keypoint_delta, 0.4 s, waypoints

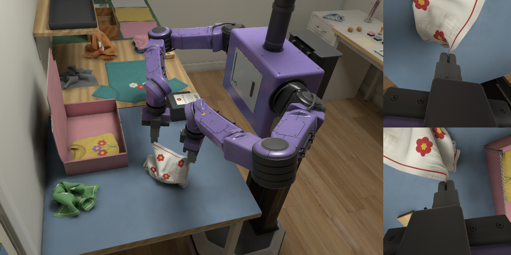R -79 792 866, -5 100 -8, -99 -6 -10, 2. L 59 792 777, -2 100 8, 28 -7 96, 2. Base. Camera 896, 5 64 76, 100 -7 0

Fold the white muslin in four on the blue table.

R515459515502498484493496480 L503458471503499510487500507 B500500500
